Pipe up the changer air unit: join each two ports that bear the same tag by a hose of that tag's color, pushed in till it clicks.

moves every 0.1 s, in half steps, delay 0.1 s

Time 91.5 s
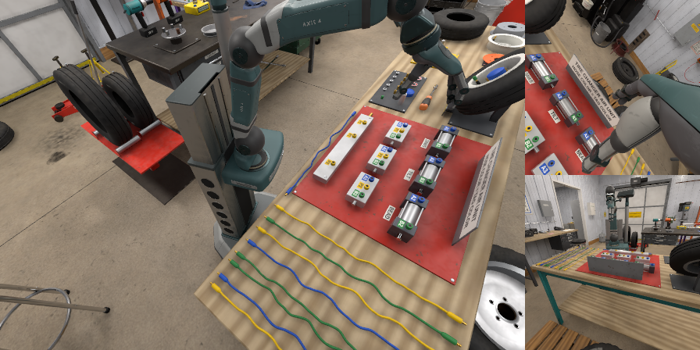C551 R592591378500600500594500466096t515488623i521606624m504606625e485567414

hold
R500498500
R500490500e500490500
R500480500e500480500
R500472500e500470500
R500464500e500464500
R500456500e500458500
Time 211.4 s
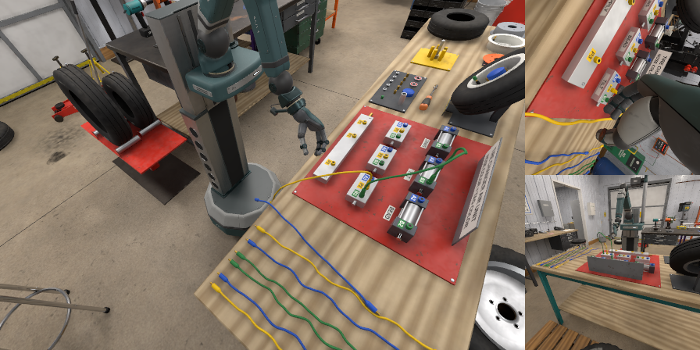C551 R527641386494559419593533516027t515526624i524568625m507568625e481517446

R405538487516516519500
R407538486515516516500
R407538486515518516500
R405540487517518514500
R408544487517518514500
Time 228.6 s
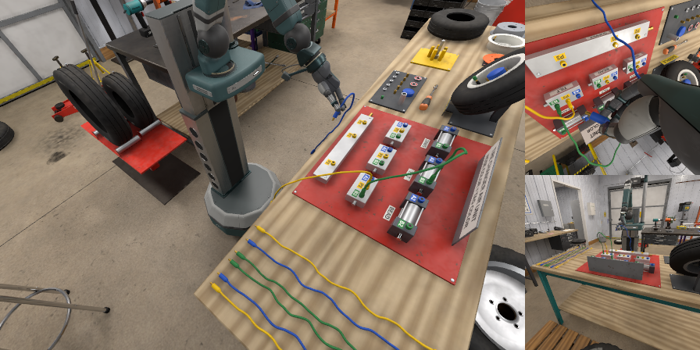C551 R552614402528539412568556547002t515536624i525557625m506548626e471506467

R577550434512528452500
R573564439512524458500
R567574444513520464500
R561582447513518469500
R557584449513516472500
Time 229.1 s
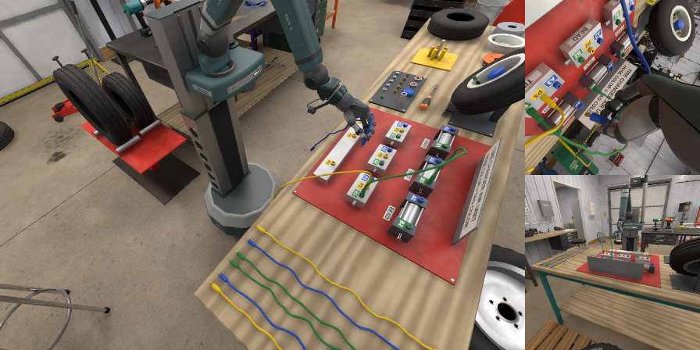C551 R571629386522540411592521533001t514536624i525557626m506548625e493522450

R548580459511512478500
R536574470507508485500
R523566480502504491500
R513558488501502496500
R507544495
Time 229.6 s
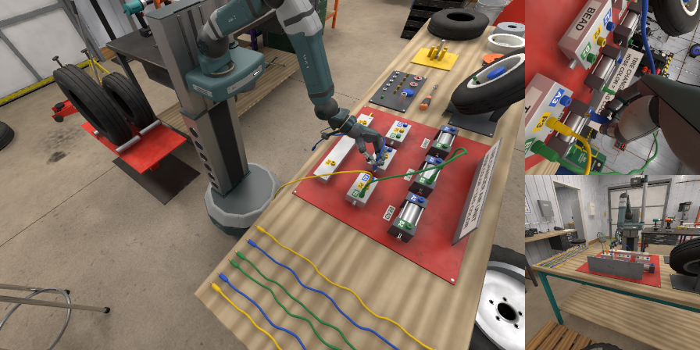C551 R581649378521544413596506526001t514536624i525557626m506548625e507542439

R504528498
R502514501
R500504500
hold
hold
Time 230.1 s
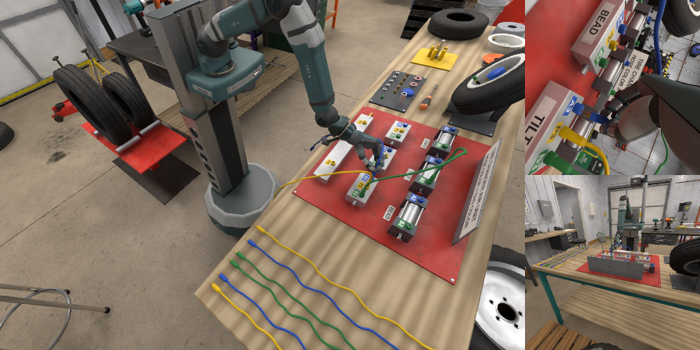C551 R581655377521544413596505526001t514536624i525557626m506547625e510548437

R500500497511506496500
R500502494522510495500
R500502494520510496500
R500502497513506498500
R501504498
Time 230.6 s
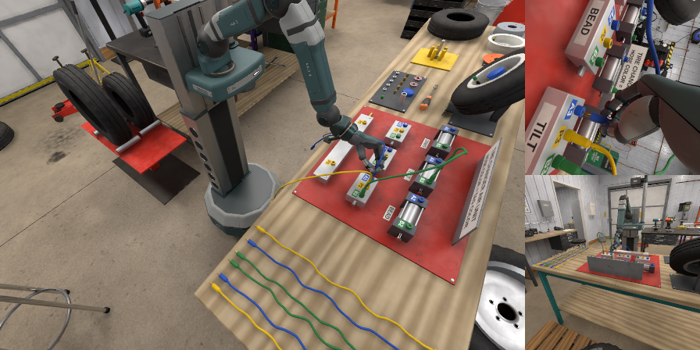C551 R581655377518553417598500521001t514536624i525557626m506547625e509547437

R501506498503502500500
R498508499
R498510499
hold
R500504500
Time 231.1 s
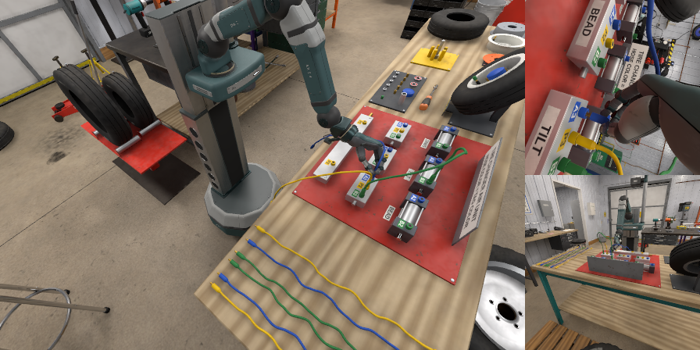C551 R581657376517555418598499520001t514536624i525557626m506547625e510548437

hold
hold
R500506500
R500512500t504528488
R500516500i496486494
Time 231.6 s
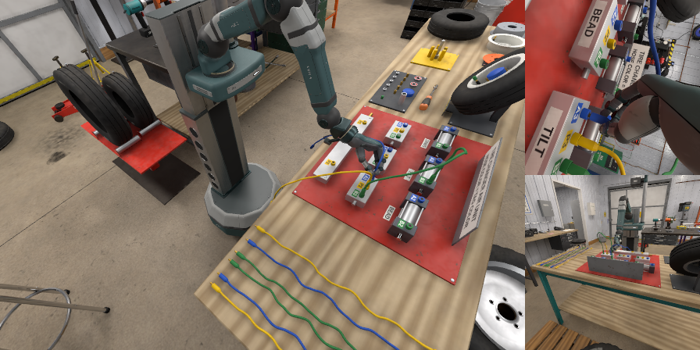C551 R581658376517555418598499520001t514536624i525557626m506547625e510549436

R500520500
R497526500
R497532500
R497532500
R499534502
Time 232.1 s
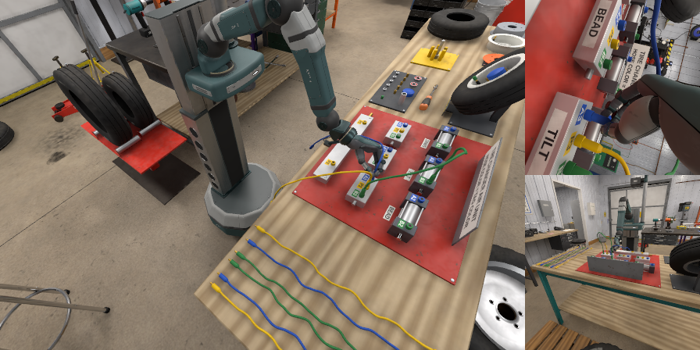C551 R581660376518553417598498520000t512536624i524556625m506547625e511551436

R499534502
hold
hold
hold
hold
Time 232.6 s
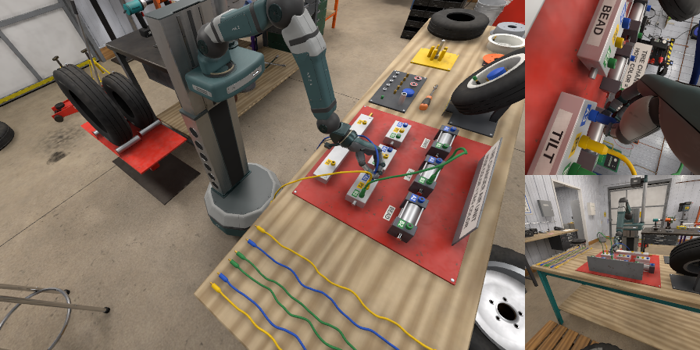C551 R582662375518554418598498520000t508538623i524555625m506545624e511553435

R495518509
hold
hold
hold
hold
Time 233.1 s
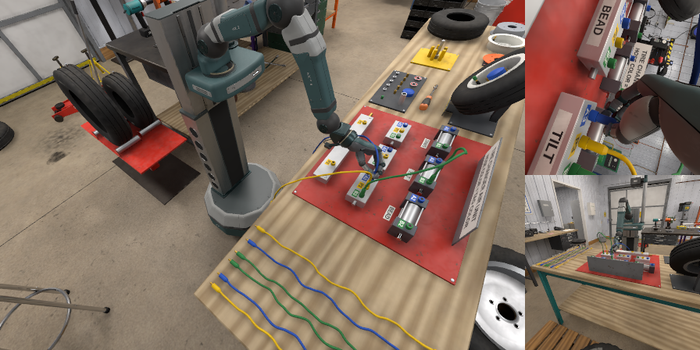C551 R582662375518554418598498520000t508538623i524555625m506545624e511553435

R494518508
hold
hold
hold
R495512509
